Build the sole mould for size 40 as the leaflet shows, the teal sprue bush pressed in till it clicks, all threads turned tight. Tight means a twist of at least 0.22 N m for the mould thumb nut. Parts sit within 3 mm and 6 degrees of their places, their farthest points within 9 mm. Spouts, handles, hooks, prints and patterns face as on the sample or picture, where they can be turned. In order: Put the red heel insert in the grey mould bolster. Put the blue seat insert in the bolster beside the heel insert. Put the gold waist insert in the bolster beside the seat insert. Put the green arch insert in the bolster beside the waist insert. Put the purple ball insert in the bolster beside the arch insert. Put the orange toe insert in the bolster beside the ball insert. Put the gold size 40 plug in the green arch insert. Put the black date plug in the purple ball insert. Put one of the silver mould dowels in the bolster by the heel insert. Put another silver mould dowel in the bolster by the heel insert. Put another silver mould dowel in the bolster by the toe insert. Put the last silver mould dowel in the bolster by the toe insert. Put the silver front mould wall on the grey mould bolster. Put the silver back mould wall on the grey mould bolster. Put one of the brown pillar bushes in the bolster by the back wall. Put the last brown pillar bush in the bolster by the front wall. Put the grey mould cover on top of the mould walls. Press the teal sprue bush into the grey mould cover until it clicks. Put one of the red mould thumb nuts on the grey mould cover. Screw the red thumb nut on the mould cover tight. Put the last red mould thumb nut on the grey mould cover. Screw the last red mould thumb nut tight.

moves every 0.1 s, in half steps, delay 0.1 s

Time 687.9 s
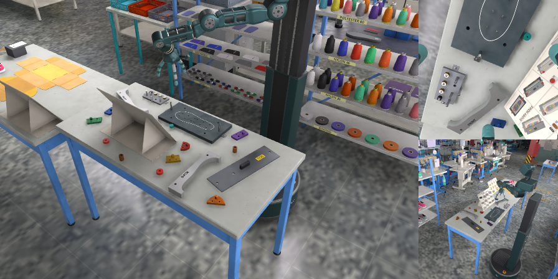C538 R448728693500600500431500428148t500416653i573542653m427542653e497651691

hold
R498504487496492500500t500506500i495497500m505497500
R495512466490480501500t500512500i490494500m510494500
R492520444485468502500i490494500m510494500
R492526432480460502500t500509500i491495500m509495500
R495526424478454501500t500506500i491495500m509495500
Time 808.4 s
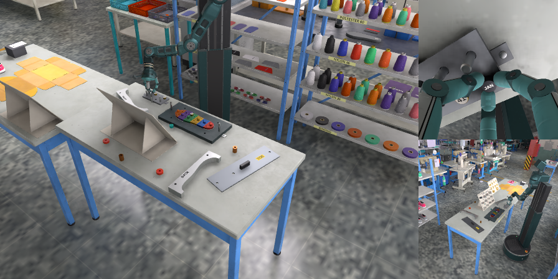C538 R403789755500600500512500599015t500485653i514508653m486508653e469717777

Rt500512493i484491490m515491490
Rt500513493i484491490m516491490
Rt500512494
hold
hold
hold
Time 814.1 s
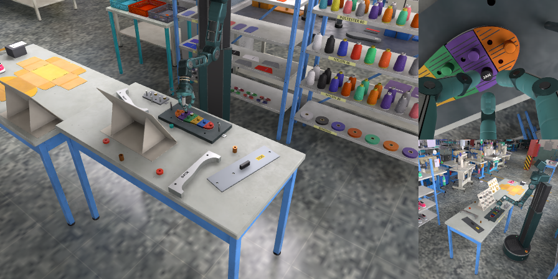C538 R462773690500600500513500599024t500480652i517510652m483510652e500726762

R446440551500518500500
R429464567502524498500t500499500
R420484574502528500500
R418496576502530500500
R418500576502530500500
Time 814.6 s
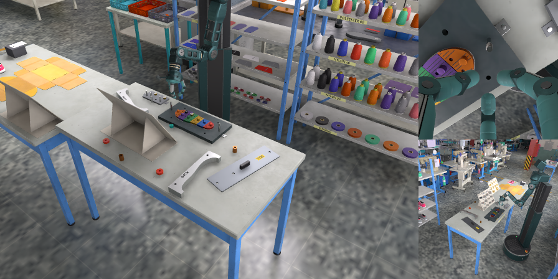C538 R444764707501600500534500594026t500478652i518511652m482511652e496727766

R418500576500530502500
R418500574500528502500
R427500567502526502500
R436500558502522500500
R455502544502516500500
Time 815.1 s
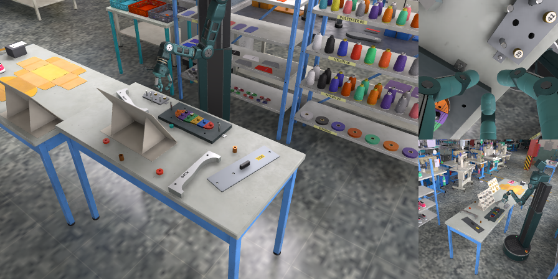C538 R425764725501600500556500583026t500478652i518511652m482511652e490726769

R469500528500510502500
R486500514
hold
hold
hold
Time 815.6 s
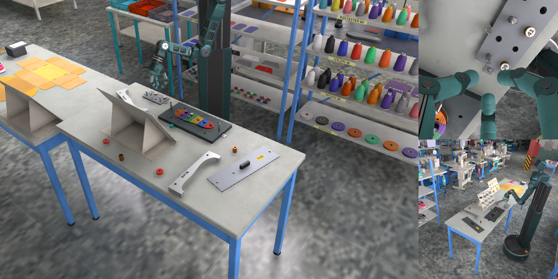C538 R420764729500600500560500580026t500478652i518511652m482511652e488725770

R502516500502502500500t500501500i499499500m501499500
R502534500t500507497i491495496m508495496
R502552500t500501499i498499499m502499499
R502562498t500507497i491495496m509495496
R502558500t500498502i503502502m497502502
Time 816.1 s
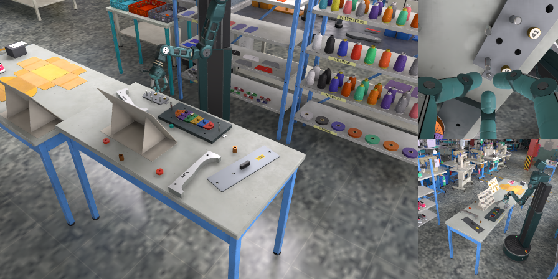C538 R421774729501600501561499580016t500482651i514508650m486508650e490726770

R500546500t500502500i497498499m503498499
R500540500t500497502i505503503m495503503
R500534500m497502502
R500520500
R500506500
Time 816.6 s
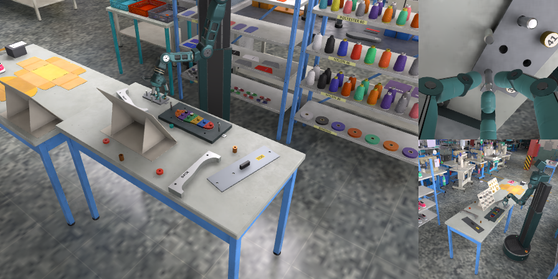C538 R421784729500600501560499580021t500481652i516509652m484509652e491726770

hold
hold
Rt500504500i496498500m504498500
hold
Rt500504500i496497500m504498500
Rt500504500i496497500m504498500
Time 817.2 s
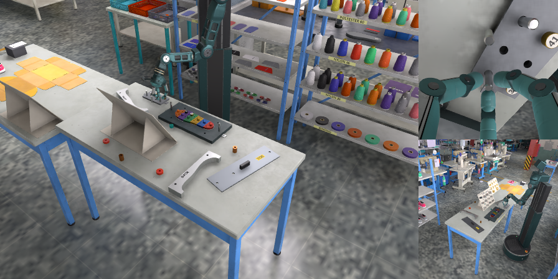C538 R421784729500600501560499580014t500485652i513508652m487508652e491726771

Rt500504500i496497500m504498500
Rt500504500i495497500m504498500
Rt500504500i495497500m504497500
Rt500503498i495497497m505497497
Rt500510494i486492490m513492491
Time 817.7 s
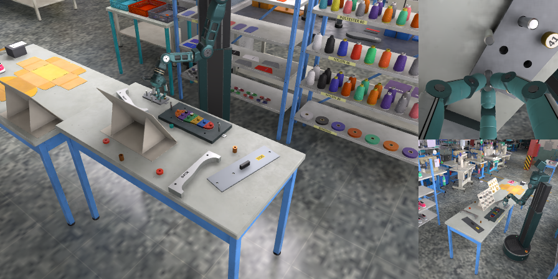C538 R421784729500600501560499580007t500488653i510506654m490506653e491726771

Rt500516490i479488484m521488484
Rt500517490i478487484m522487484
Rm521488485
Ri479488485
hold
R500494500
R500482500
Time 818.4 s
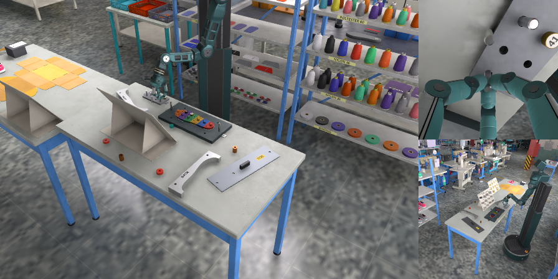C538 R421784729500600501560499580004t500489651i509505652m491505652e491726771

R500472500
R500468500
R502464500
R507454495
R526446485500494500500
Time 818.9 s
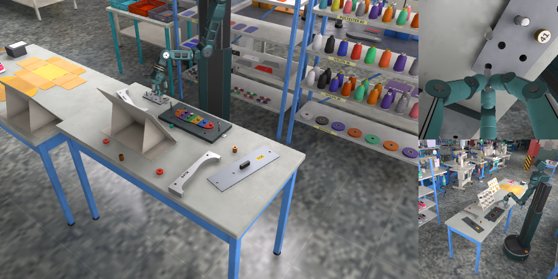C538 R421776729500600500561500580004t500489651i509505652m491505652e491726770

R551446468500484500500
R575458455500476500500
R590476445500472500500
R600492442500470498500
R600498440500468498500
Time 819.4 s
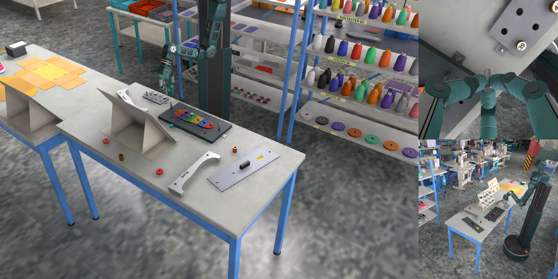C538 R438766718499600500545500589004t500489651i509505652m491505652e499728770

R598500440500466498500
R598500440500464498500
R598500440500464498500
R600500440500464498500
R600500440500464498500
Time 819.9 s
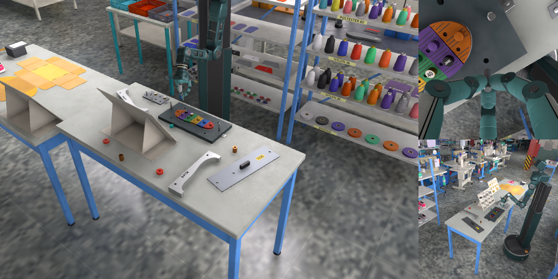C538 R464766702500600501515499599004t500489651i509505652m491505652e505728769

R600500440498464498500
R598500440498466498500
R598500440500466498500
R599500438500468498500
R600500440498468498500
